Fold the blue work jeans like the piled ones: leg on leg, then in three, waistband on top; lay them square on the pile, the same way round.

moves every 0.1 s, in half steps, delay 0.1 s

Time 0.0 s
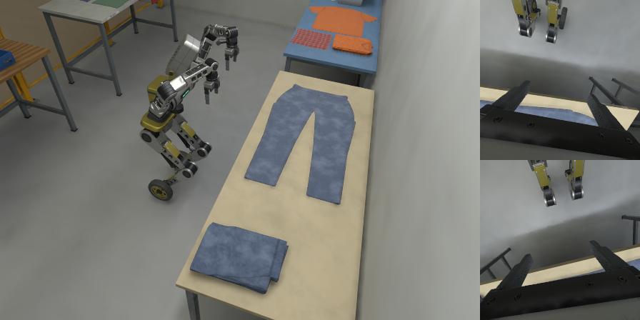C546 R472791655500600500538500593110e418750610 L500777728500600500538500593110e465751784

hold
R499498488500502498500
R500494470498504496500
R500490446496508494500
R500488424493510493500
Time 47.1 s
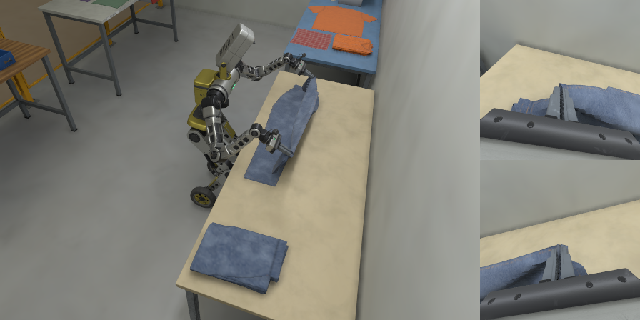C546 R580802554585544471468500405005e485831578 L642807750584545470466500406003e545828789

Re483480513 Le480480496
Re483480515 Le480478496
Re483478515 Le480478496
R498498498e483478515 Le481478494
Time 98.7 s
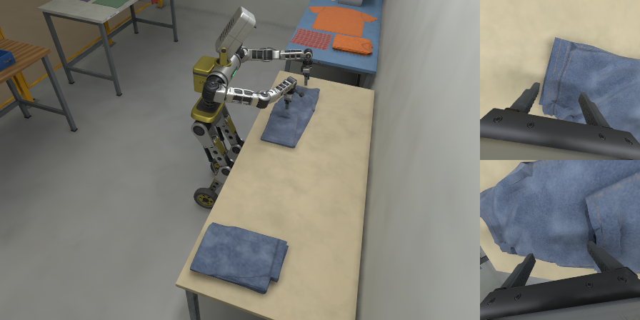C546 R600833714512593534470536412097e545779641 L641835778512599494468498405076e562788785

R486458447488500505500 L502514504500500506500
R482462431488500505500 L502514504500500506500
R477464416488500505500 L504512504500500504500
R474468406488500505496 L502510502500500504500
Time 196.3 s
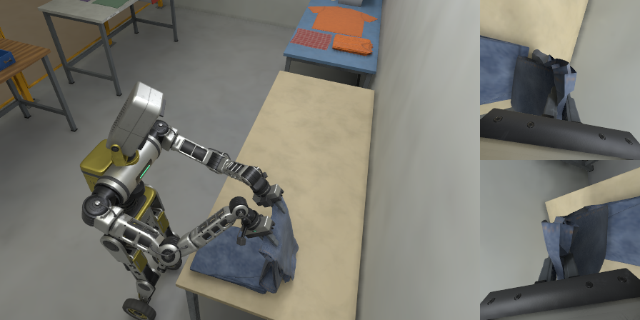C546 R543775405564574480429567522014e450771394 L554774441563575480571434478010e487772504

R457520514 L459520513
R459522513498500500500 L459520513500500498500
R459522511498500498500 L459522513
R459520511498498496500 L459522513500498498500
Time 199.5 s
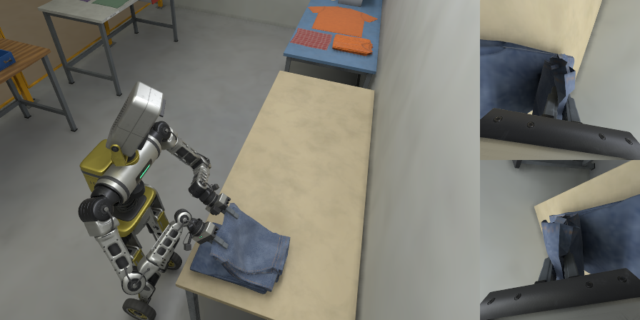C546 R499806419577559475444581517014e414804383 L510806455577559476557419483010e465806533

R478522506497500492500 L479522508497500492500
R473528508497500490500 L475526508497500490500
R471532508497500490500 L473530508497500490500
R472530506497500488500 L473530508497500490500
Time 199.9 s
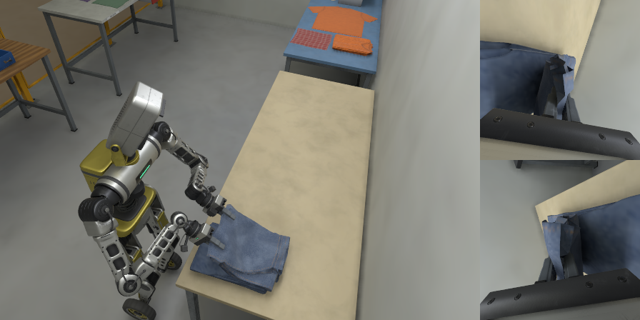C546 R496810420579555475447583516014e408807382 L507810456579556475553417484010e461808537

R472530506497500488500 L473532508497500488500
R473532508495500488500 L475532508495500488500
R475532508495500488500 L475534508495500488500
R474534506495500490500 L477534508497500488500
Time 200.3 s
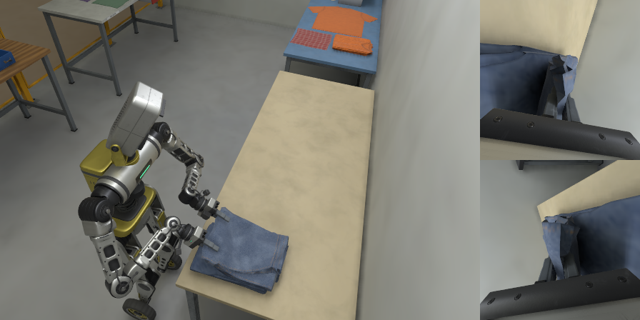C546 R489818422584548474455588514014e399809382 L501817458584548474546412486010e455810542

R474534506497500488500 L477534508497500488500
R476534506497500486500 L479534508497500488500
R478534506495500486500 L479534508495500486500
R478534506495498484500 L479534508495500484500
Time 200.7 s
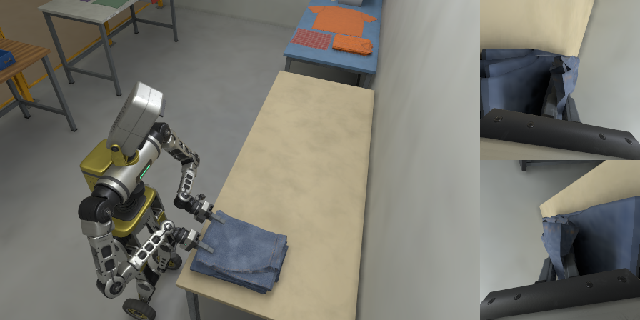C546 R484825423588540472462592512014e392810382 L496825459588540472538408488010e449812546

R478534506495498484500 L479536508495500484500
R476536506495500486500 L479534508497500486500
R482530505495500488500 L482528505497500488500
R488520503497500492500 L488520505497500492500
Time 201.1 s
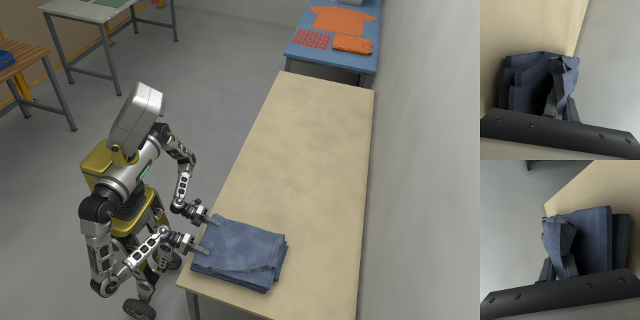C546 R480832424591530472471595509014e386811383 L492832461591530471529405491010e444813549

R492512501498500496500 L494510502
hold
hold
R498500500
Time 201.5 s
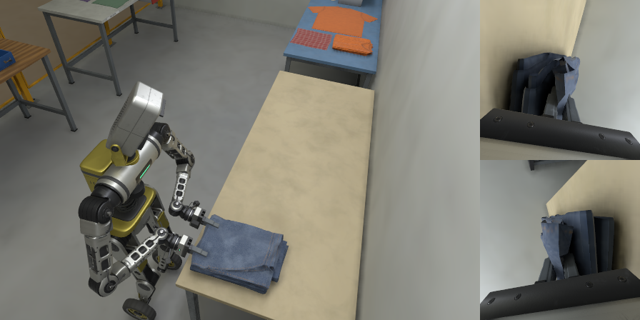C546 R478836425592525471476597507014e384812384 L490835461592526471525403492010e442813549

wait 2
R498496500 L498496500500498498500
R498490500502500502511 L498492500500498498514
R500488500 L500490498500500500500
R502488500500502500516 L502488498500500500526
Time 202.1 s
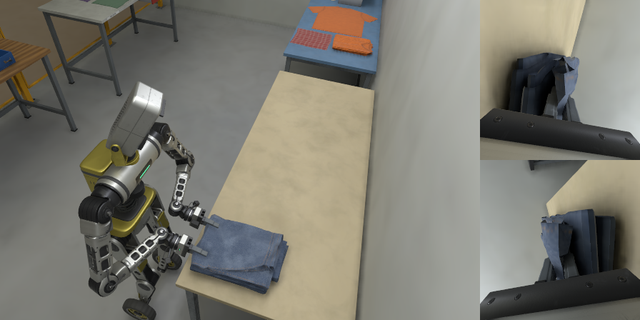C546 R478835425592526471475597508021e384812384 L490835461592525471524403492010e442813549

R504490498500502500500 L502488500500500500500
R502492498500500502510 L502488500500500502536
R498488500500500504500 L498490500502500504500
R494492502502500506508 L494490500502500506508
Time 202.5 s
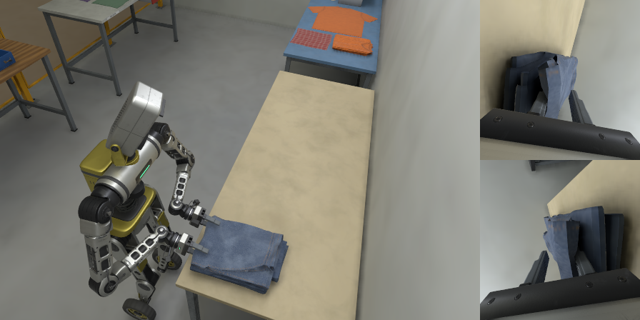C546 R479832425592526471475597508046e385812384 L490832461592526471525404492046e443813549

R488492503505500508500 L488490503503500508500
R482494505503500512506 L482492505503500512506
R480494506503500516500 L481494508505500516500
R479496508506500520505 L479496508505500518505
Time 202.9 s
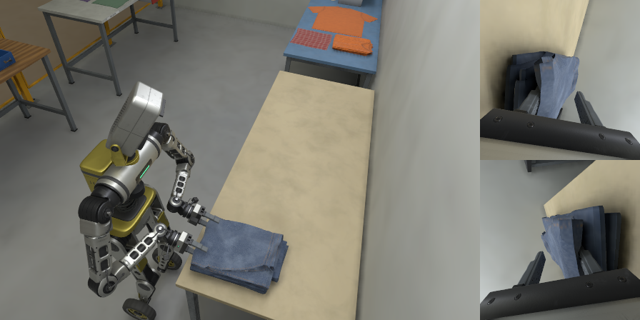C546 R476831426590532471469595510060e384812383 L488830462590533472531406490060e442813549

R478496506508500521500 L478498506506500520500
R479498508508500523503 L478500506506500522503
R480500506506500524500 L480500506508500523500
R480500506506500522500 L480500506508500523500
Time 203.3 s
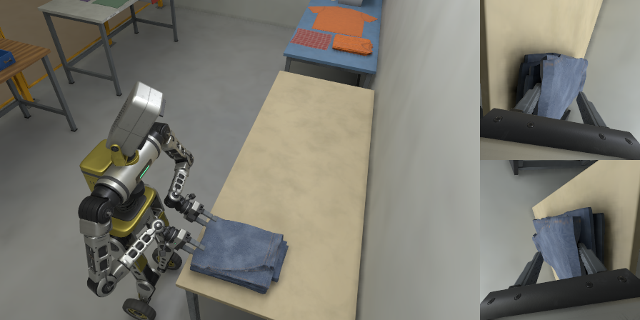C546 R472830427584548474454588514068e383812383 L483830463584547474545412486068e441813549

R484500505508500519500e510500501 L484500503506500520500e505502492
R488500505505500516500e512500501 L488500503505500516500
R494500502503500508500 L494500502
R498500500500500502503 L498500502500500504503
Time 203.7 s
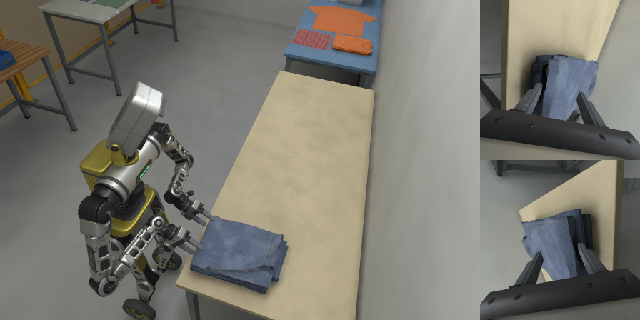C546 R468830428577560476443580518068e385812384 L480830464577559476556419482068e442814547

hold
hold
hold
hold
R500482500502500502500 L500484500
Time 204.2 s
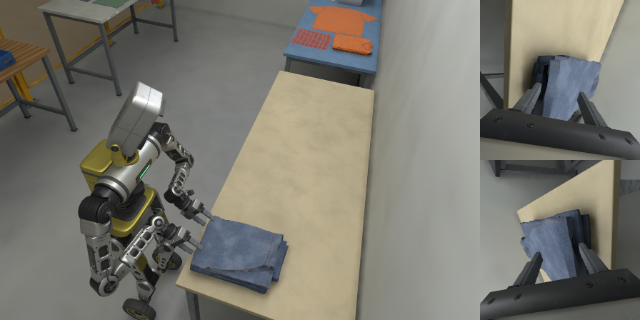C546 R468830428575561476441579518071e385812384 L479830464575561476559421481071e442814547

R500462498502500504507 L500464502502498502507
R500444498502502506500 L502446504502498506500
R504434496503502508507 L506436503503500508512
R515432491503500508500 L520434502503500508500
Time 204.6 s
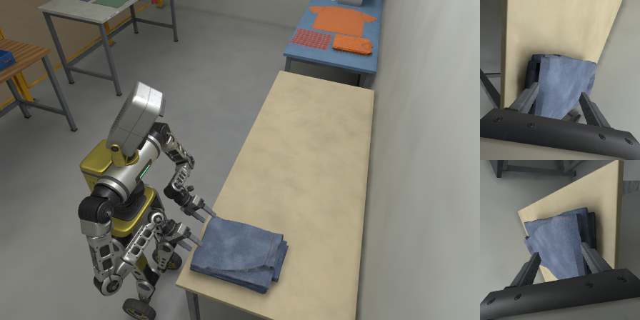C546 R468821428573564477439577520085e388812385 L480821465574564478561423481085e443814545

R531438481501500508507 L536438497503500508508
R546444472501500508500 L552444494503500508500
R555446467503500508508 L562446493503500508507
R557446467503500508500 L564446493503500508500
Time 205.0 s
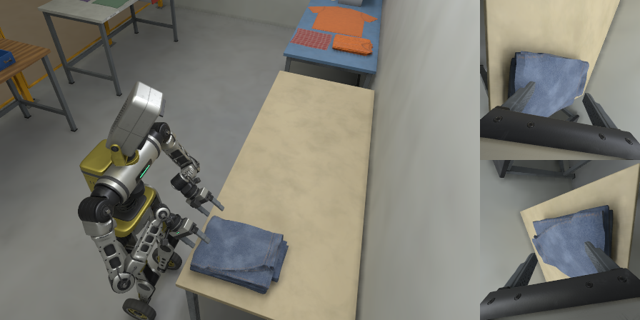C546 R475808423569569478434573521100e401812387 L488808464570568479565427479100e451813536

R554446469502500506500 L562446493501500508500
R544450472502500504500 L550450496500500506500
R534456477502500504500 L538454497e550468480
R529458482500500504504 L534456495502500502505e590428517
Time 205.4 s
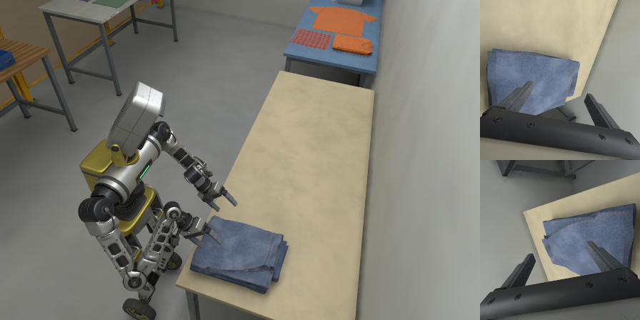C546 R486797417566572480431569522100e414807388 L500797463566572479569431478100e461809527

R532450479500502504500e551462492 L542452499502498504500e605400531
R540442475500502504503e559436463 L548444504502498506500e584404523
R540438471502500506500e556418447 L546438502500500506500e561420507
R538436471502500506500e548416452 L546434500500500506504e546430500
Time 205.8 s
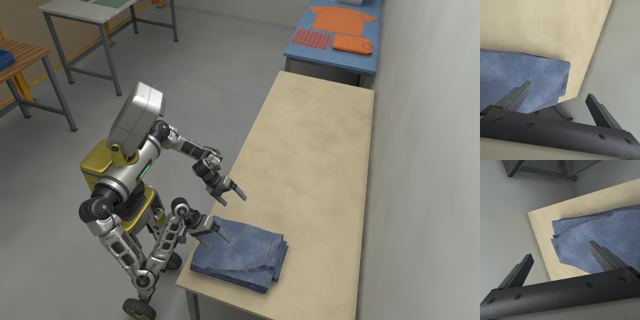C546 R493786412563575480429566523107e426798384 L509786463564575481571433478105e479791530

R538434471502500506500e539422465 L546436500500500506500e538434495
R536438473502500504503e534430475 L544438500500500506500e532438495
R528448478502500504500e525446484 L536448499e526444500
R519462484e517462491 L524462500500500502500e516452505
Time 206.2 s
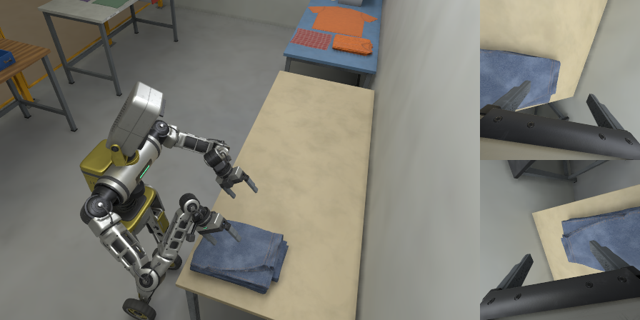C546 R501772406560578481426563524110e435781376 L519772463560578482574437477109e488777529

R509480493 L512480501e508472505
R504494498
hold
hold
hold
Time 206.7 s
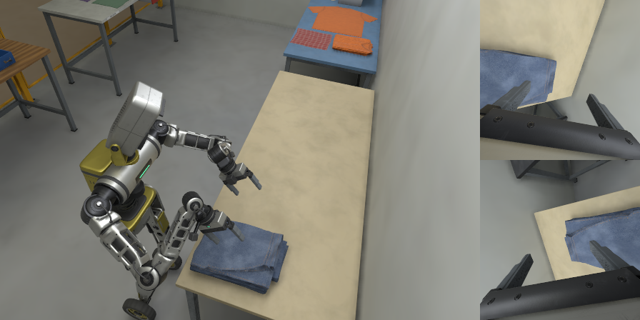C546 R503768405559578481426562524110e437776375 L521769463560578482575437477109e491770530

hold
hold
R498502500
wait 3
R510500503496494502500
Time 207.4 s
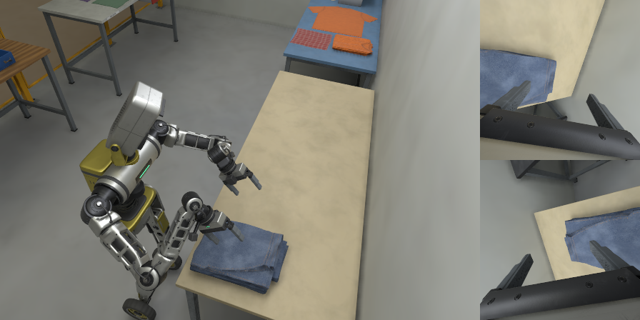C546 R503769405560578481426562524110e437776375 L521769463560578482574437477109e491770530

R523500506490486505493e507476493
R535504511484480505500e509464487
R543508512480476506489e511460491
R547510512480472506500e512470499
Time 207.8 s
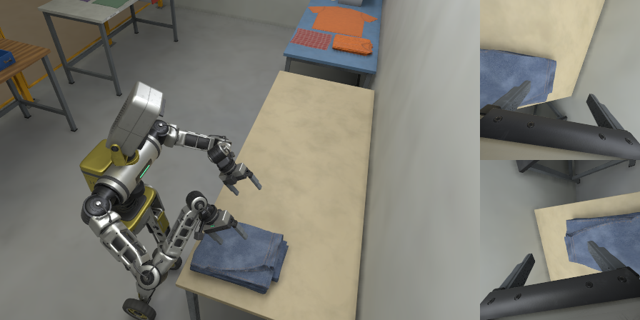C546 R506769406559579482423562516103e438771374 L521769463560578482574437477109e491770530

R547514512480470506495
R545520512480470506500
R543520512478472506495
R541524515478472506500
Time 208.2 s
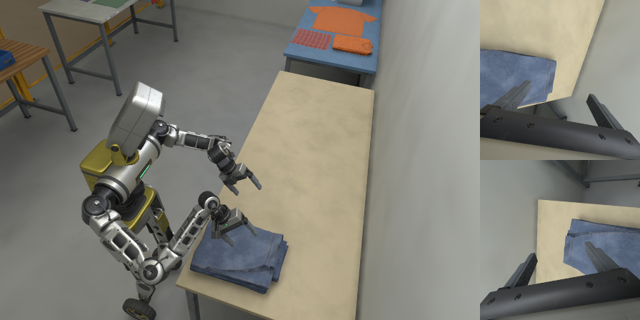C546 R517772408559579482419557487092e441767375 L521769463560578482574437477109e491770530

R541528515480472506495
R539532513481472508500
R537532513479472508495
R537534513478472506500
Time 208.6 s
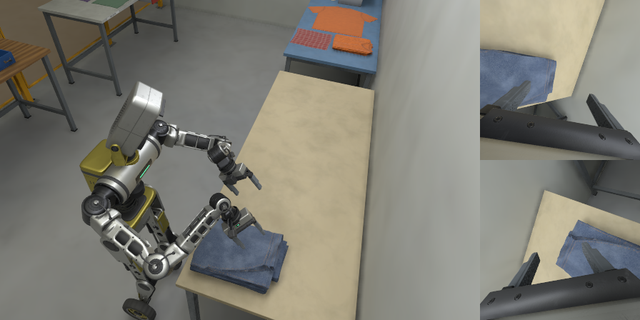C546 R526778411558579482422549462082e444765379 L521769463560578482574437477109e491770530

R537538513480472506495
R535540513480472506500
R535542513480472506495
R533544513478472506500
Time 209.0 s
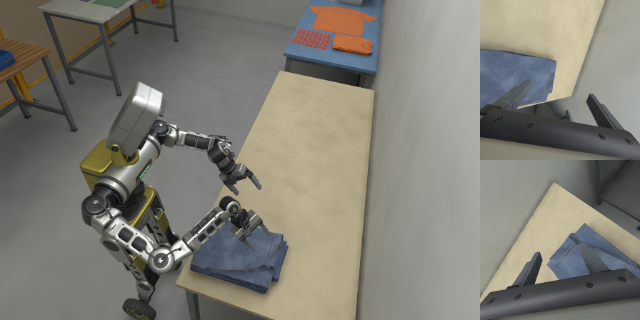C546 R533785414558579482429539442072e447764383 L521769463560578482574437477109e491770530

R533546513478472506495
R533546513480472506500
R531548511480472506496
R529552514480472506500
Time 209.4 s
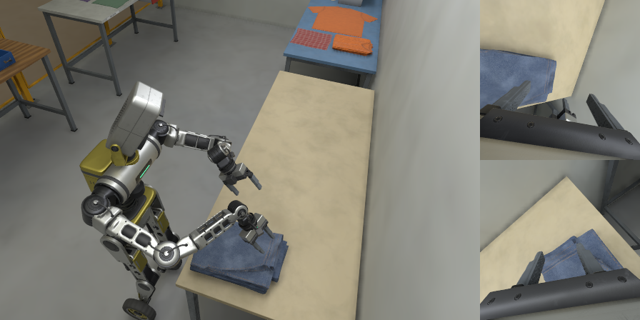C546 R542796417558579482443523421062e450765388 L521769463560578482574437477109e491770530

R529556514480474506497
R527568514480474506500
R523578512482476505500
R519570508486480505500
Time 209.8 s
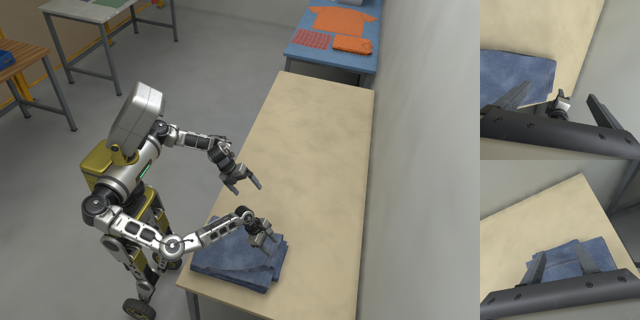C546 R548809420558579481460508409055e452766396 L521769463560578482574437477109e491770530

R513552507490486503500
R506528505
R502508502
R500500498500500500500
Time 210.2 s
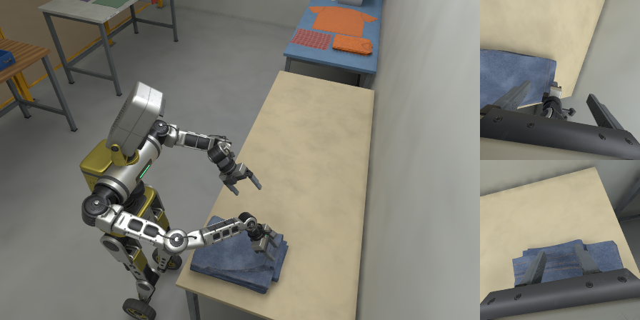C546 R551820421558579481470500405055e453770403 L521769463560578482574437477109e491770530

hold
hold
hold
R500504500
R500510500
